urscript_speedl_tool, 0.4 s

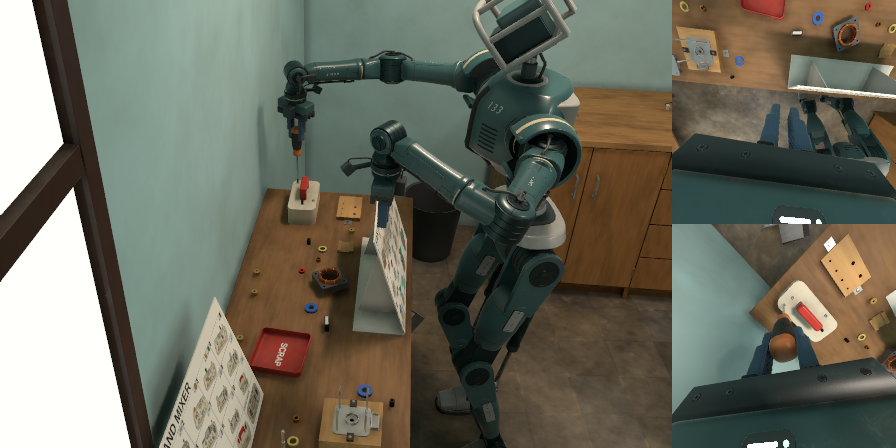R -105 1039 2006, 0 100 2, 81 1 -59, 28. L 123 904 1340, 0 100 0, 22 0 98, 13. Base. Camera 1275, 1 56 83, 100 -2 0

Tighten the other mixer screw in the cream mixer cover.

speedl(in_tool([0.001, 0.003, 0.000, 0.00, -0.01, -2.22]), a=5) # right
rq_move(255) # right
speedl(in_tool([0.000, 0.000, 0.000, 0.00, 0.00, 0.00]), a=5) # left
rq_move(225) # left
set_base([0.000, 0.000, 0.000])
